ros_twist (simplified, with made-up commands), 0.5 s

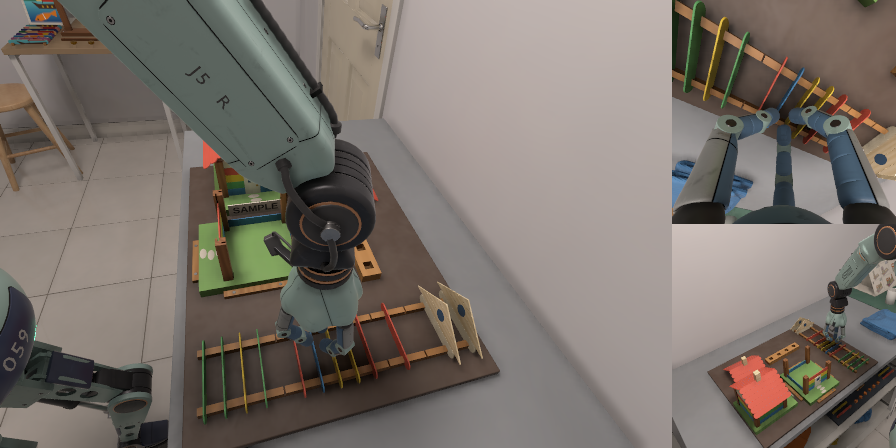R 480 -117 881, 0 0 -100, 100 0 0, 14, tips 0 -15 146, 13 8 146, -13 7 147. Base. Camera 409 -334 1320, 25 67 -70, 96 -27 8

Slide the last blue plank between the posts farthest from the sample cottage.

twist: {linear: {x: -0.001, y: -0.001, z: -0.083}, angular: {x: 0.00, y: 0.00, z: 0.00}}
gripper: {position: 0.014}
thumb: {thumb_x: 0.000, thumb_y: 0.000, thumb_z: 0.000}
index: {index_x: 0.000, index_y: 0.000, index_z: 0.000}
middle: {middle_x: 0.000, middle_y: 0.000, middle_z: 0.000}
cmd_vel: {linear: {x: 0.000, y: 0.000}, angular: {z: 0.000}}
